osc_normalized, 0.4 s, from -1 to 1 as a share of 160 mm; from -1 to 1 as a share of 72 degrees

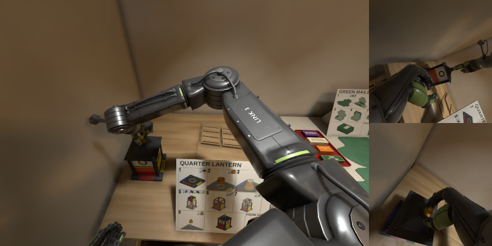R 538 -55 229, 0 0 -100, 81 -59 0, 24, tips 16 26 125, 24 65 125, 7 65 125, -10 43 57, -22 42 51. L 272 101 151, 42 -90 8, -88 -39 26, 26, tips 15 -27 124, 21 -67 125, 4 -67 126, -12 -68 122, -27 -70 109. Base. Camera 96 -36 678, 67 -34 -66, -45 -89 0

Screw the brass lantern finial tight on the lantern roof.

[0.011, -0.009, -0.001, 0.001, 0.000, 0.612, 0.33, -0.001, -0.011, 0.001, 0.001, 0.020, 0.001, 0.000, 0.020, 0.001, 0.000, -0.010, 0.019, 0.002, -0.011, 0.020, -0.001, -0.004, 0.001, 0.000, 0.000, 0.000, 0.47, 0.000, 0.000, 0.000, 0.000, 0.000, 0.000, 0.000, 0.000, 0.000, 0.000, 0.000, 0.000, 0.000, 0.000, 0.000, 0.000, 0.000, 0.000]
